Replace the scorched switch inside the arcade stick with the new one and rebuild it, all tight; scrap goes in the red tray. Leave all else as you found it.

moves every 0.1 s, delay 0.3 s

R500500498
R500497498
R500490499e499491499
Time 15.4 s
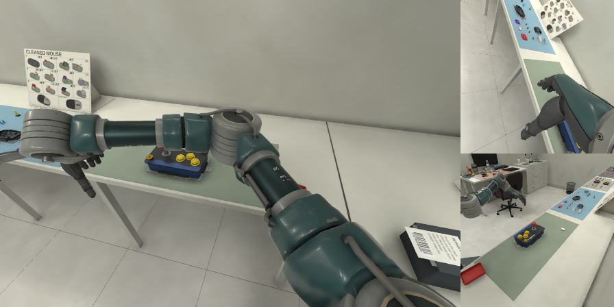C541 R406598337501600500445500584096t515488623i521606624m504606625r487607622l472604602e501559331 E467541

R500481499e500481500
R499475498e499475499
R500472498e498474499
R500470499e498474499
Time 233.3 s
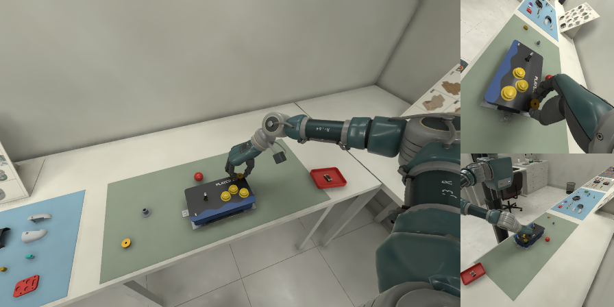C545 R507636354501600499401501488018t514530625i524563626m507563626r490543556l478542551e588559312 E480546

R499500498500439500500i500505500m500505499r500497503l501498503e451505527
R498499499500438500500t500498500i500503500r500498506l501497504
R498498499500438499500m500501500r500500504l500499504
R499498499500438499500r500500503l500499503
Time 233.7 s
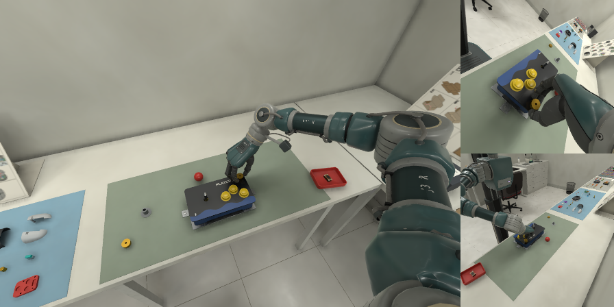C545 R507636354501600500420500440025t515527625i524566626m507567626r490543556l478542551e578562318 E480546

R500499498501437499500r500500502
R500499499501437499500r500500502l501500502e465490509
R500499499501438499500r500500502l501500502
R499499499500438499500r500500502
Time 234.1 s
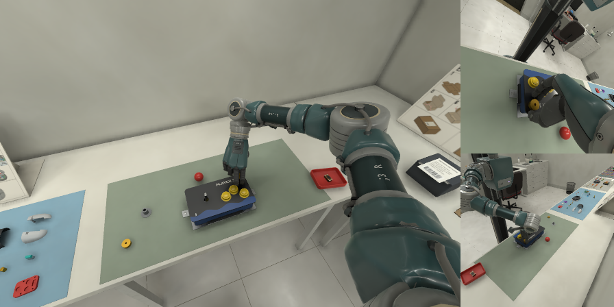C545 R507636354500600499495499400030t515524625i524569626m507570625r490541562l478540556e559563326 E480546

R500500499500438499500r500500502l500500502
R499499499500438499500
R500499499501438500500r500499501e502472499
R500500499500438500500
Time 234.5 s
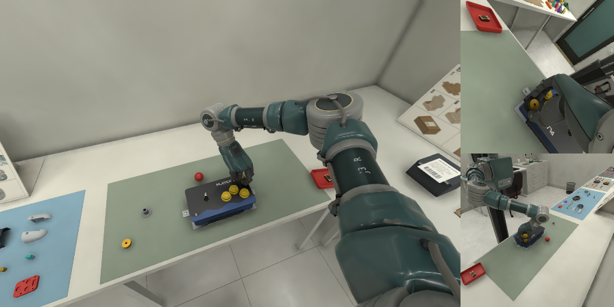C545 R508636354500600499574499433030t515524625i524569626m507570625r490541564l479539558e549559329 E480546

R500499499500438500500e521481495
R499499498500439500500
R499499499500439500500
R499500498500438500500e549503484
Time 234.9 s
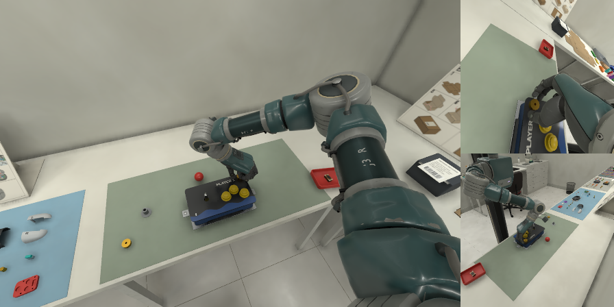C545 R508636354501600499599499515030t515524625i524569626m507570625r490540566l478539560e550549328 E480546

R499500498500438500500
R500500499500439500500e559513473
R500498500500439500500
R501499500500440500500t500504500i500497500m499497500
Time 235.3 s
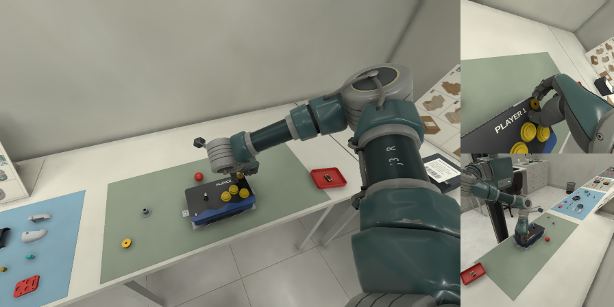C545 R507636354501600499552501586030t515524625i524569626m507570625r490540566l478539560e565546324 E480546

R500499500501448501500t500506500i500494500m499494500e535501475
R499499500500460501500t500506500i500494500e524507482
R500499501500477501500t500506500i500494500m500499500
Rt500506499i500499499
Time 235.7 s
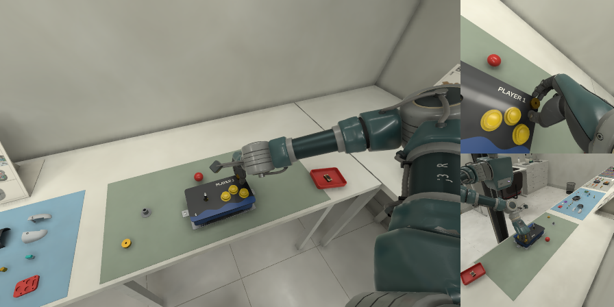C545 R507636353502600499459502591026t515527625i524568626m506568626r490540566l478539560e588549312 E480546

Rt501509497i499495498m500495498r500500499l500500499
Rt501516494i498491497m500491496r500500497l501500497
R500500500500502500500t501517494
R500500499500512500500t501518494i499490497m500492497r500500497l501501497
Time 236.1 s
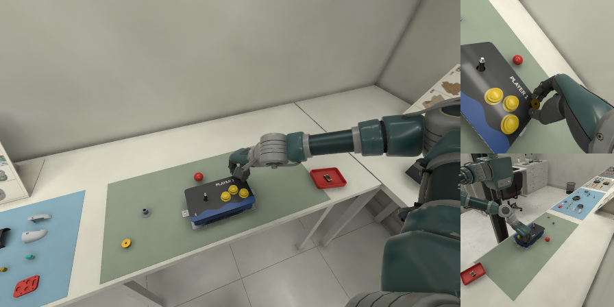C545 R507636353501600499435501576019t515530625i524564626m506566626r490540566l478539560e591550309 E480546

R499499499500526500500t501519493m500492497r500500497
R499499499500542500500t502518494r500500497l500500498
R499499499501554500500r500500497l500500498
R499500500501561500500t502518494m499491497l500500498e460509528
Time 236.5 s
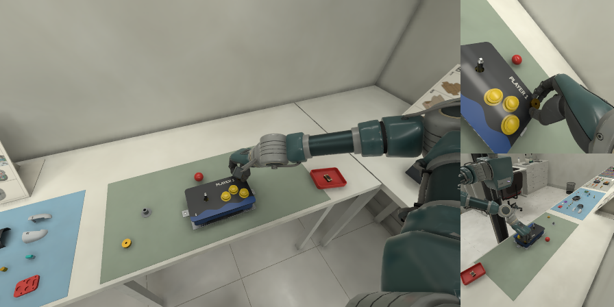C545 R507637353501600499440502580017t515532624i524563625m506564625r490540563l479539557e591551310 E480546

R500499500501563499500t503521492i497489496m499490496r500501497l500501498
R500499499500563499500t503524491i497488496m500489496l500501498
R501499499500562499500t503525490l500501498
R501499499500562499500t503523492i498489497r499501499e456512516
